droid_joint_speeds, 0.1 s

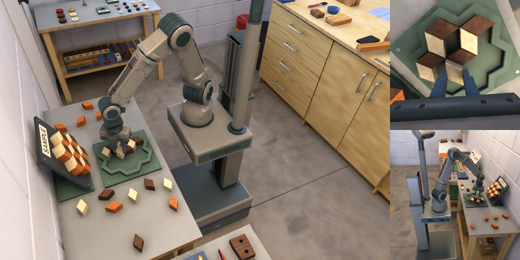R joints -40 20 -29 120 14 43 -58, 461 109 64, 0 0 -100, -86 50 0, 30. Torso joints 480. Base. Camera 531 964 993, -31 -64 -71, -91 42 2

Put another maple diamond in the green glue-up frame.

[0.05, 0.08, 0.05, 0.05, 0.06, -0.12, -0.06, 0.80, 0.000, 0.000, 0.000, 0.00]
